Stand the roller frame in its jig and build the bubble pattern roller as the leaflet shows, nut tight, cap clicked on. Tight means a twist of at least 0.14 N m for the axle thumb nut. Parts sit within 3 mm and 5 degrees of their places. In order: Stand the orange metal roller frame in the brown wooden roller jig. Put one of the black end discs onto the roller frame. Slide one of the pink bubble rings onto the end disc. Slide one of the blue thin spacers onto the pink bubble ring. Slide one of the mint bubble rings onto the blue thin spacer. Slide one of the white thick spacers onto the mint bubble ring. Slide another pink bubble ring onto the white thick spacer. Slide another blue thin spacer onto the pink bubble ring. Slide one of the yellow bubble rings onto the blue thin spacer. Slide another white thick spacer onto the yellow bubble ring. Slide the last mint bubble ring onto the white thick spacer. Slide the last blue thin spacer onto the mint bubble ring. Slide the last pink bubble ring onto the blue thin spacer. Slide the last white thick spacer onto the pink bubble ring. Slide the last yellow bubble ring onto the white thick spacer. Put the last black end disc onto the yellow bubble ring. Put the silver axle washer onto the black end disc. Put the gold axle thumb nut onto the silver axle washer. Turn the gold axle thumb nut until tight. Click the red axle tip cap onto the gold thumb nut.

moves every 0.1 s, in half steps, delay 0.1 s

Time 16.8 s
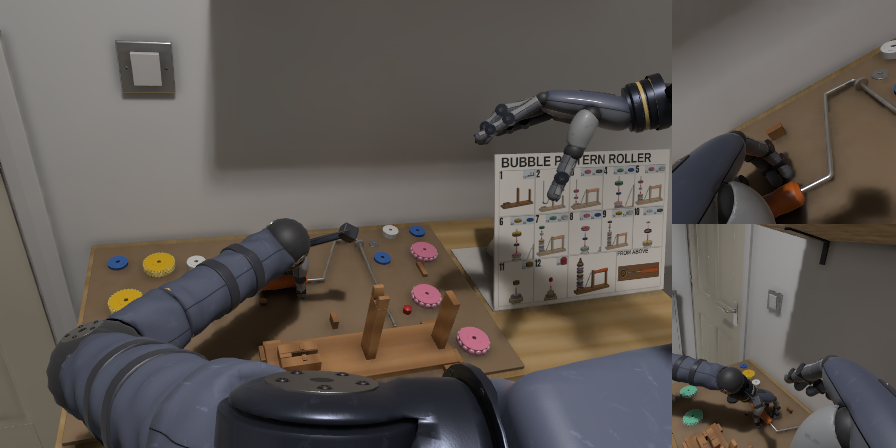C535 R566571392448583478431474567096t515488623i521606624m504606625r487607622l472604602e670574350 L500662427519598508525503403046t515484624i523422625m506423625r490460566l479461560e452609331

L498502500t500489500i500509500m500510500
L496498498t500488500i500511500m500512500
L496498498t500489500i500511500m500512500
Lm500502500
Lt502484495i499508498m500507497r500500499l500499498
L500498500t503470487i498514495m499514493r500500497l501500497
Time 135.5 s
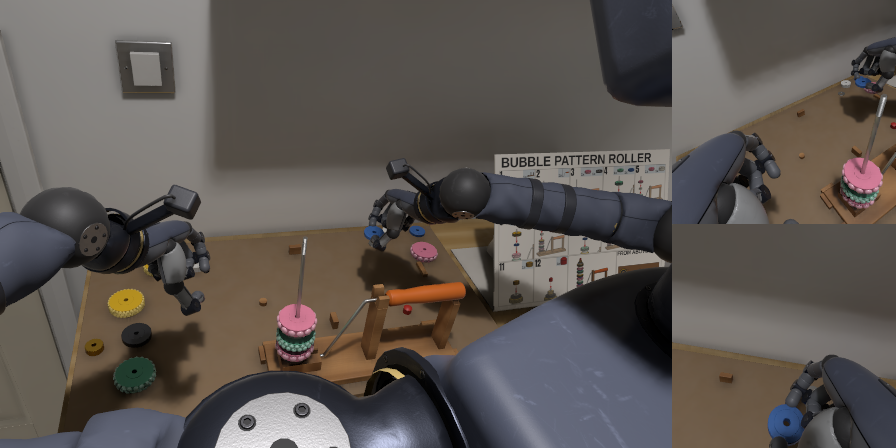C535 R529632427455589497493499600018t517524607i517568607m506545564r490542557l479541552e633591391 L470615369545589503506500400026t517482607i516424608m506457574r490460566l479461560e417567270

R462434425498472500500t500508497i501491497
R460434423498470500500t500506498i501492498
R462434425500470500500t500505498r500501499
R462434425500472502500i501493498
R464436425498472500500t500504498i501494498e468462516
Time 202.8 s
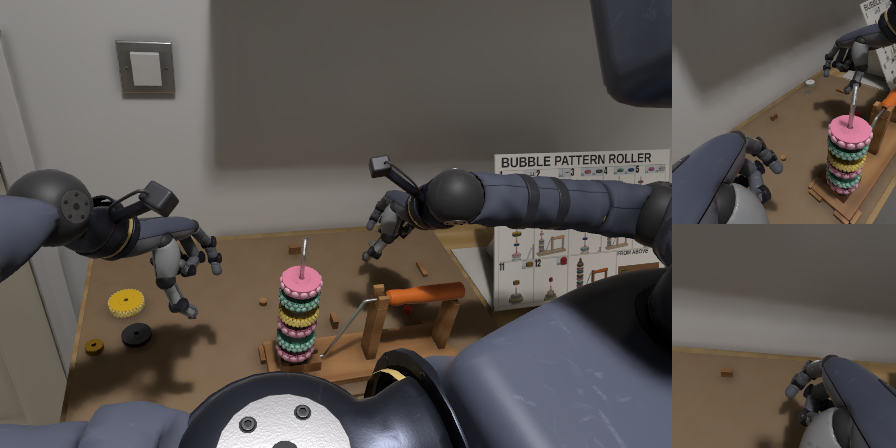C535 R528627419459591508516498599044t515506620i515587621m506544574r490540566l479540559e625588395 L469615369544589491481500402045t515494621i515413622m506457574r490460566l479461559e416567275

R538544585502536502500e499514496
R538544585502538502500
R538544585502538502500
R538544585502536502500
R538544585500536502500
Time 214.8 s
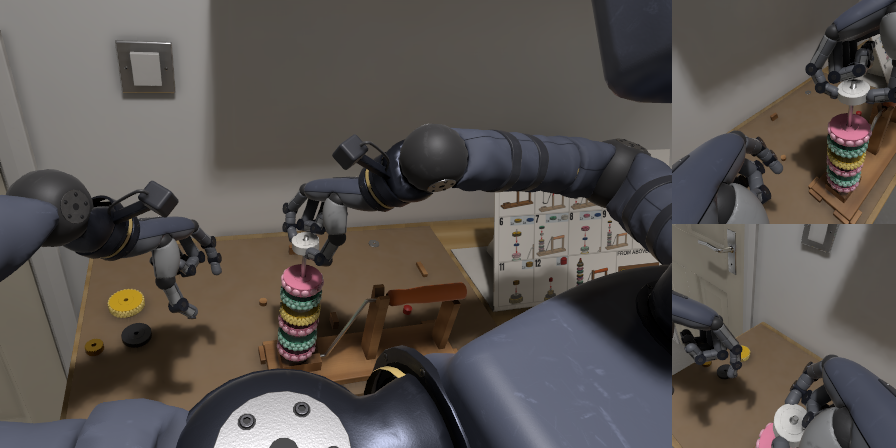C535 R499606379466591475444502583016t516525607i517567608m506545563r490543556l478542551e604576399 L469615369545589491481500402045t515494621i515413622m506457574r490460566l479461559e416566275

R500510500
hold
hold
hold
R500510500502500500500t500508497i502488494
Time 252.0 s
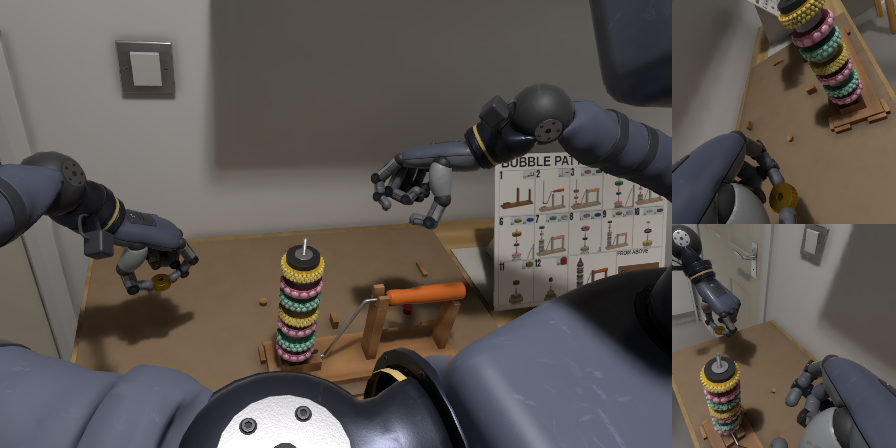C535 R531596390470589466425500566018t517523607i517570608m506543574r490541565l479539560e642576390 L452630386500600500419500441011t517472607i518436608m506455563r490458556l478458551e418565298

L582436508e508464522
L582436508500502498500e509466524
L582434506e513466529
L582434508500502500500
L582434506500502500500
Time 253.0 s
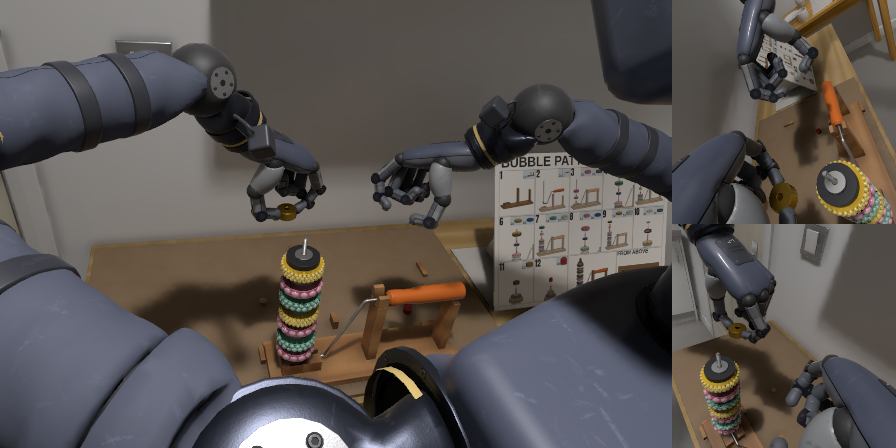C535 R531597390470589466425500566018t517523607i517570608m506543574r490541565l479539560e642576390 L494598388500600500417500444011t517472607i518436608m506455563r490457556l478458551e425546313

L504500493
hold
hold
R502500500 L508500491
L512500482
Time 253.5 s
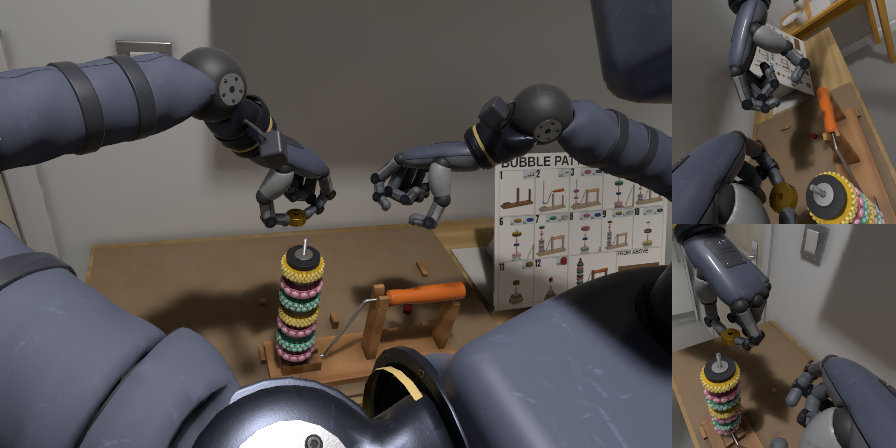C535 R531597390470589466425500566018t517523607i517570608m506543574r490541565l479539560e642576390 L497598385501600500417501444011t517472607i518436608m506455563r490457556l478458551e425546312

L515502478
L512504480
L509506485
L505506493
L505504497
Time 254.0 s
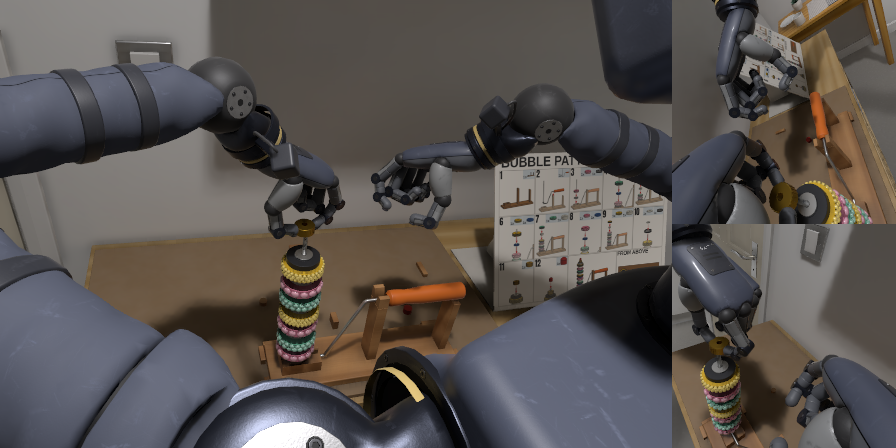C535 R531597390470589466425500566018t517523607i517570608m506543574r490541565l479539560e642576390 L500599381501600500417501444011t517472607i518436608m506455563r490457556l478458551e425546311

L502504498
L500506498
L500508500
L500508500
L500508500500500502500
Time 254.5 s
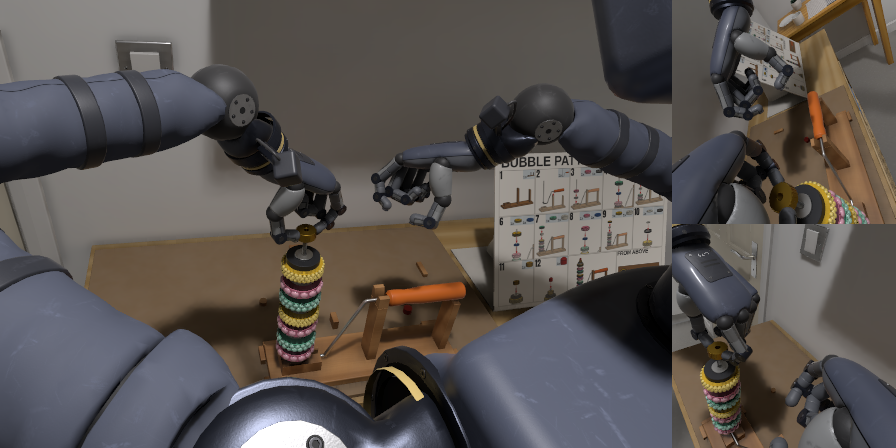C535 R531597390470589466425500566018t517523607i517570608m506543574r490541565l479539560e642576390 L500600380501600500417501444011t517472607i518436608m506455563r490457556l478458551e425546311

hold
hold
hold
L500508500
L500516500
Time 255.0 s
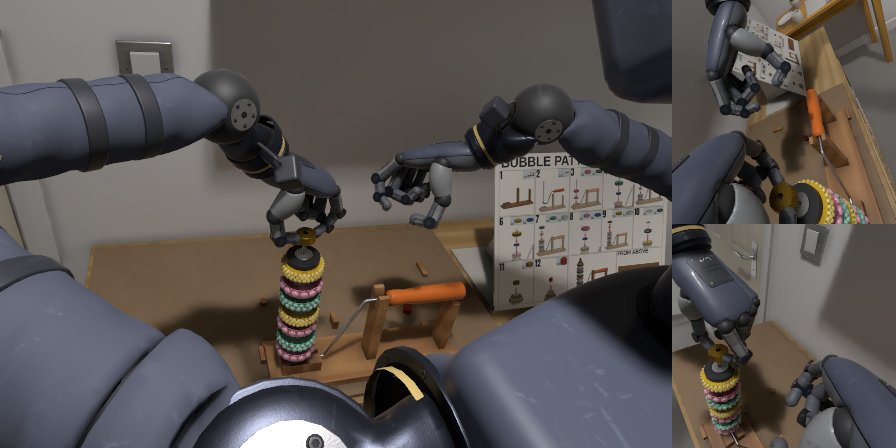C535 R531596390470589466425500566018t517523607i517570608m506543574r490541565l479539560e642576390 L500601380500600500417500444011t517472607i518436608m506455563r490457556l478458551e425546311

L500520498
L500518498
L500510500
hold
hold
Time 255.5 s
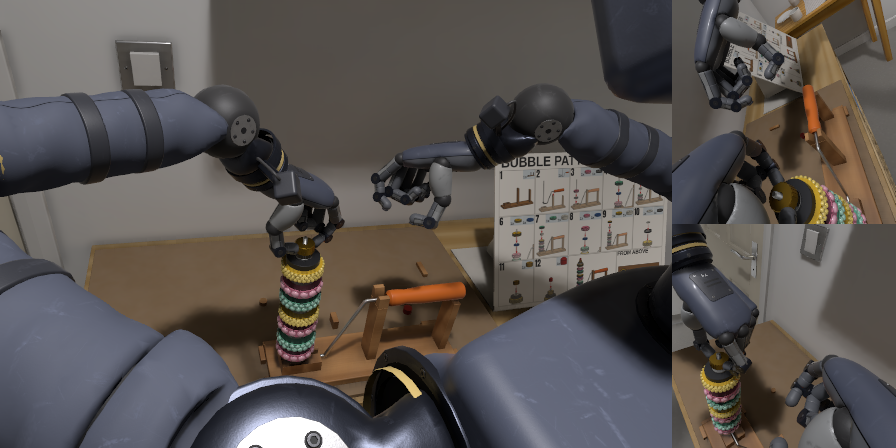C535 R531596390470589466425500566018t517523607i517570608m506543574r490541565l479539560e642576390 L500605380500600500417500444011t517472607i518436608m506455563r490457556l478458551e424548312

L502500500500530500500
L502500500500560500500e507526528
L502502500498582500500
L502502500498594500500e527530560
L502500500498600498500
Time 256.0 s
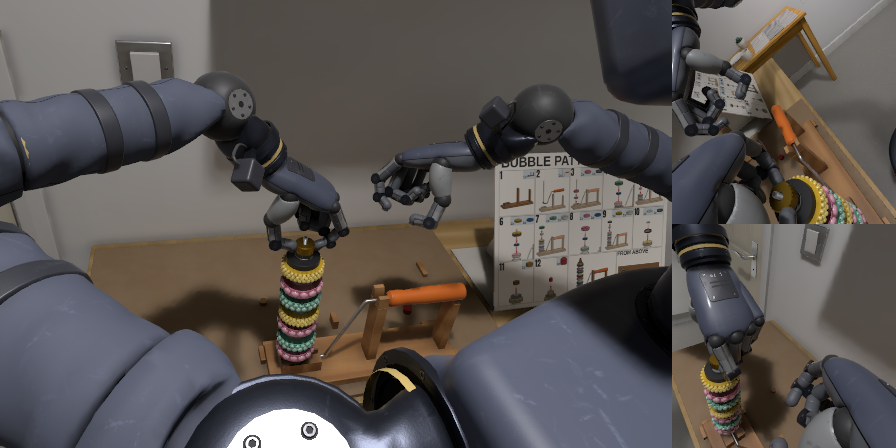C535 R531597390470589466425500566018t517523607i517570608m506543574r490541565l479539560e642576390 L501605380499600500401499486011t517472607i518436608m506455563r490457556l478458551e426552317

L502500498500600498500e546518575
L502502498500600500500
L502500498500602502500e561506573
L503500496500602502500
L502500498500598500500e560500557
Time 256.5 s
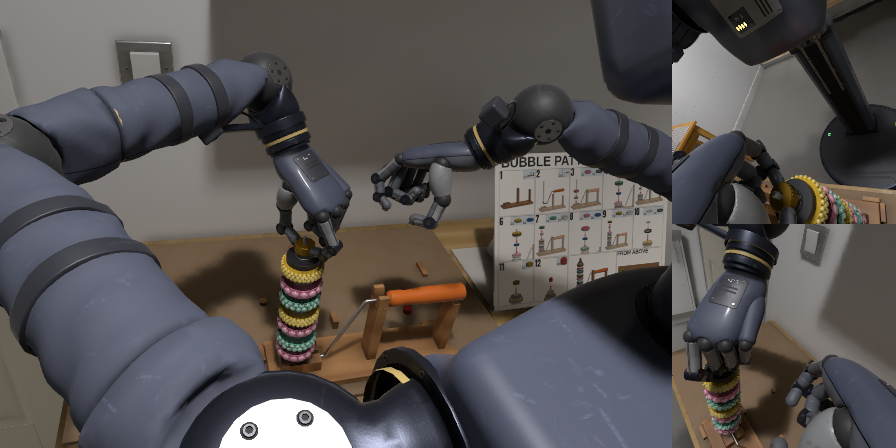C535 R531597390470589466425500566018t517523607i517570608m506543574r490541565l479539560e642576390 L501605380500600500429500570011t517471607i518436608m506455563r490457556l478458551e438557336

L500500498500588500500
L500500498500572502500e544486533
L500500498500544502500
hold
L498500500500502502500
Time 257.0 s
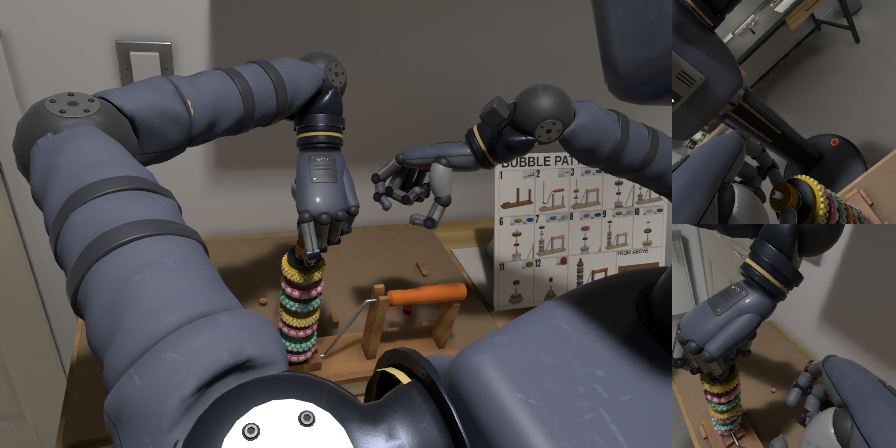C535 R531597390470589466425500566018t517523607i517570608m506543574r490541565l479539560e642576390 L501605379501600500483501599011t518471607i518436608m506455563r490457556l478458551e450556346

hold
L500500500t501491496i502510495
Lt500497499i500504499
Lt500501500i500499500
Lt500502500i500498500
Lt500504500i500497500
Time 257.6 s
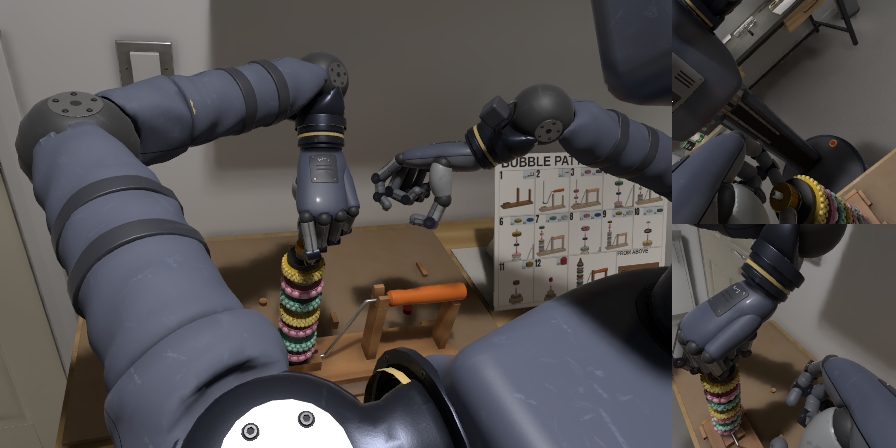C535 R531596390470589466425500566018t517523607i517570608m506543574r490541565l479539560e642576390 L501605379500600500483500598012t517472607i517436609m506455563r490457556l478458551e450556347

Lt499505500i499496500
Li499496500m500501505r500500503l500502504
Lt500501499i500497499m500500506r500501504l500501503
L500500500500492500500i500499499m500500506r500502507l501502505e498492498
L500500500500456500500t500499500m500500506r500501504e477492481
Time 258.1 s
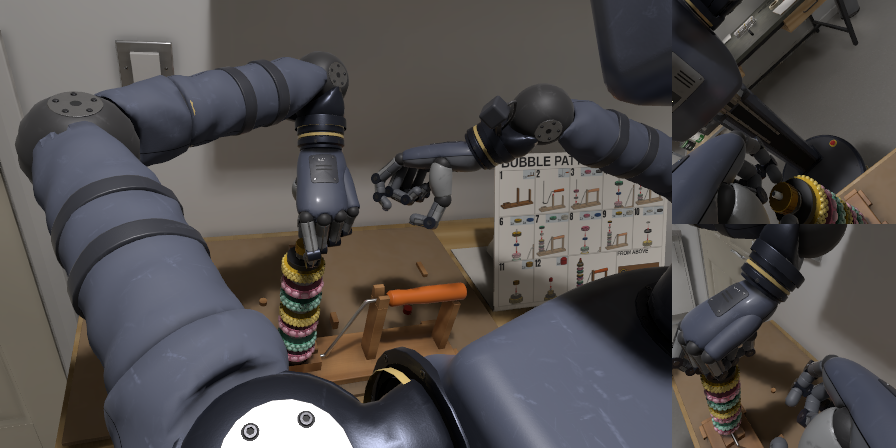C535 R531597390470589466425500566018t517523607i517570608m506543574r490541565l479539560e642576390 L501605379500600499483500598020t517477607i517430608m506456567r490458559l478460553e450556347

L498500502502416500500m500501505r500499503l500500502
L498500502502396500500r500500502l500500502e436502444
L496500499500390498500m500501502r500500502
L498498500500390498500e433494425
L500498502500390498500r500500501l501500502
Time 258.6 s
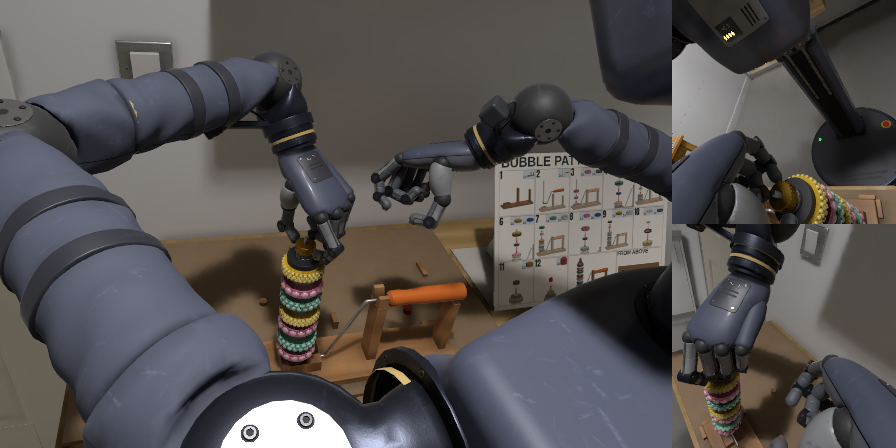C535 R531596390470589466425500566018t517523607i517570608m506543574r490541565l479539560e642576390 L501606380499600500423499564019t517476607i517430608m506456574r490459564l478461557e439555336

L500498502500390500500r500501501e445482418
L498500500500392500500
L496500499502400498500r500501501e469460429
L498498498502408498500e484444440
L500498498502416498500
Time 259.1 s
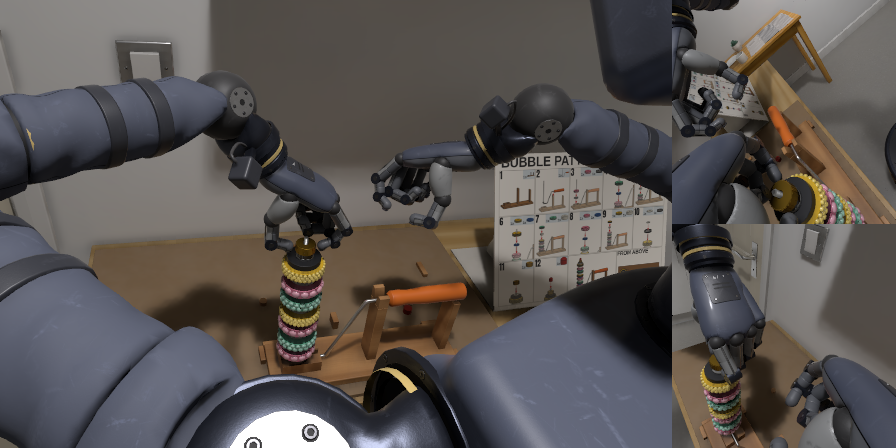C535 R531597390470589466425500566018t517523607i517570608m506543574r490541565l479539560e642576390 L500606380499600499404499472018t517476607i517430608m506457574r490460566l479461559e426549317

L500498498502424500500e508438469
L500498500500430500500
L498498500500430500500e513462495
L498500498500428500500
L498500498500428500500
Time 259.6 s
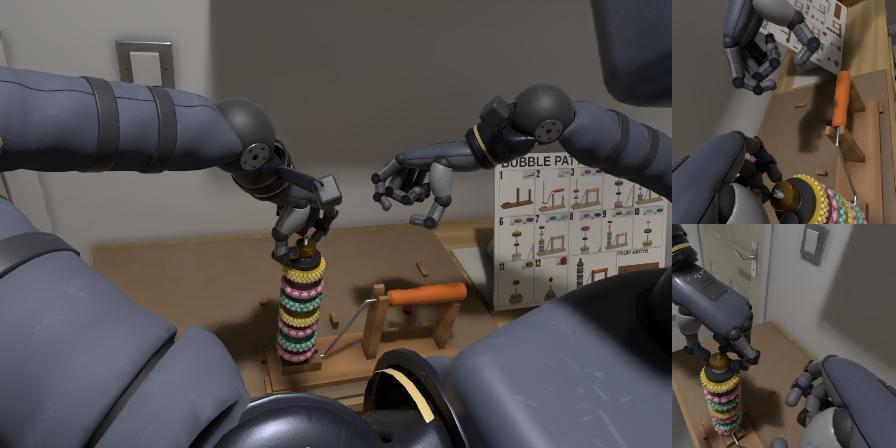C535 R531596390470589466425500566018t517523607i517570608m506543574r490541565l479539560e642576390 L500605380500600500444499417018t517476607i517430608m506457574r490460566l479461559e428535310

L500500500502422500500
L500500500502412500500
L502498500500404500500
L500500500500396500500e574462576
L500500498500392502500
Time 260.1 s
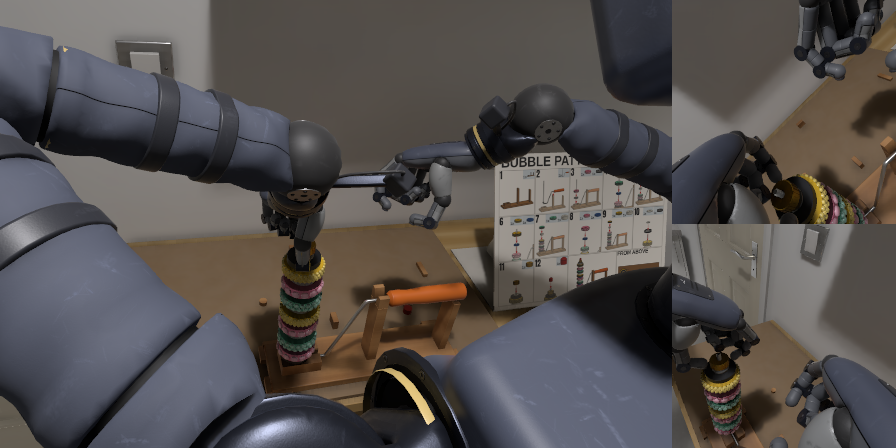C535 R531597390470589466425500566018t517523607i517570608m506543574r490541565l479539560e642576390 L500605379500600500516500401018t517476607i517430608m506457574r490460566l479461559e436529319

L502500498500390502500e594470578
L503500496498390502500
L503500496498390502500
L503500496498400502500e566504548
L503500496498438502500
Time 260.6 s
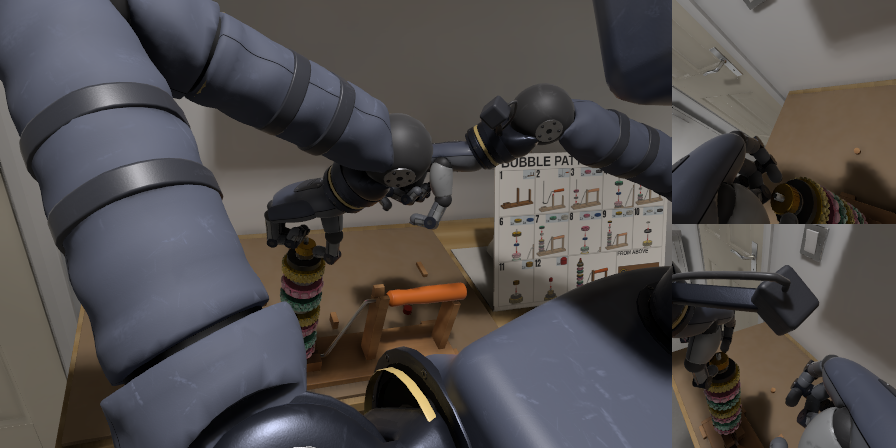C535 R531596390470589466425500566018t517523607i517570608m506543574r490541565l479539560e642576390 L500605379500600501591500460018t517476607i517430608m506457574r490460566l479461559e457523338

hold
hold
hold
Lt501495500i501505500
hold
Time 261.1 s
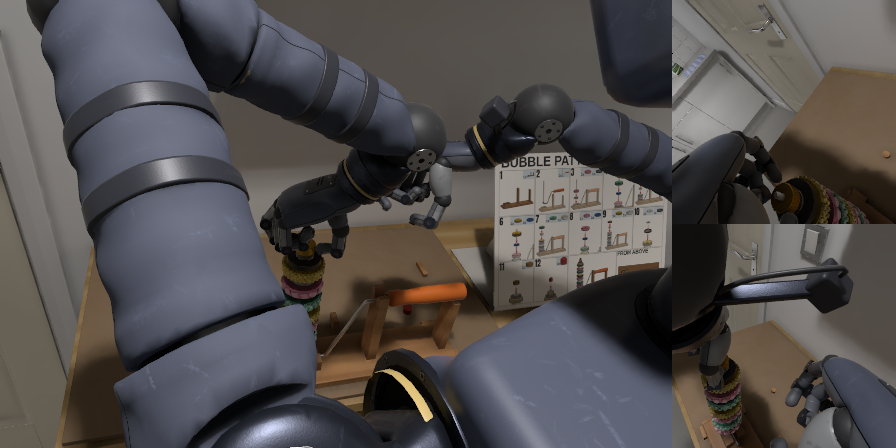C535 R531596390470589466425500566018t517523607i517570608m506543574r490541565l479539560e642576390 L500605379499600500599501486018t517476607i517430608m506457574r490460566l479461559e462524341

Li501505500
L500500500t499502499i500505500
Lt500500499i500502499
Lt500495497i501506497m500500497r500499498l500500498
Lt501489496i502509495r500500497
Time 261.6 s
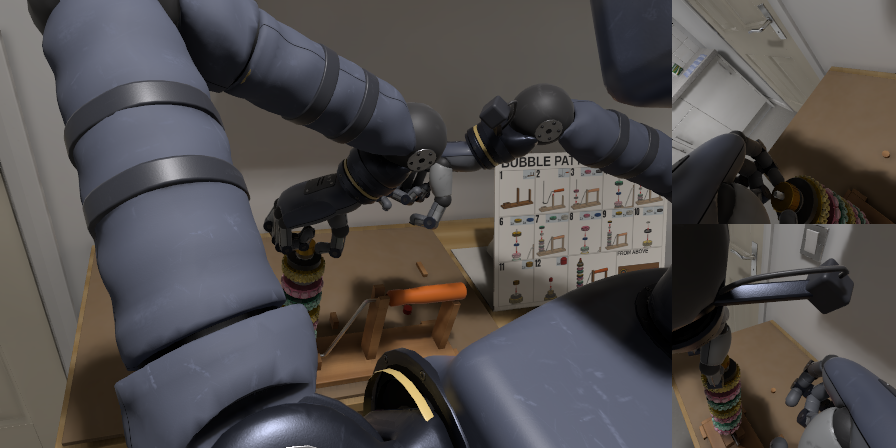C535 R531596390470589466425500566018t517523607i517570608m506543574r490541565l479539560e642576390 L500605379499600500599501486013t517474606i518436608m506457574r490460566l479461559e462524341

Lt501489496i502509495m500500497r500500497l501500497
L500500500500508500500t501488496i502512495m500500497r500500497
L498500500500548498500m500500497r500500497l501499498
L498500502500588498500m500500497r500500497l500500498
L498500502500606500500m500500497r500500497l500500498e431500447
